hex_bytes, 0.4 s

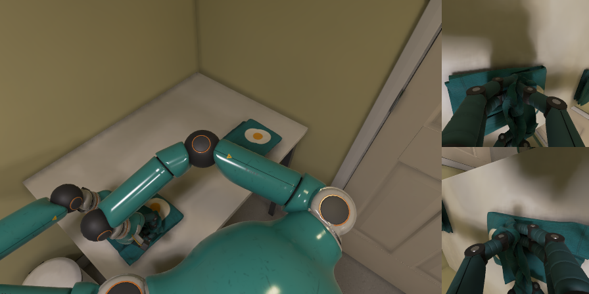R -207 806 374, 31 88 36, -56 48 -68, 0, tips 0 -7 143, 12 8 144, -12 10 145. L -307 808 448, 29 88 37, 56 -48 68, 0, tips 0 8 142, 12 -8 145, -12 -9 144. Base. Camera 1646, 0 75 66, 100 -1 0

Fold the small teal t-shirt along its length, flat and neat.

7FE8AD83B8547EC811FFF8008008008008008008008008007FE75E83E7BD7FB7FDFFF800800800800800800800800800800800800
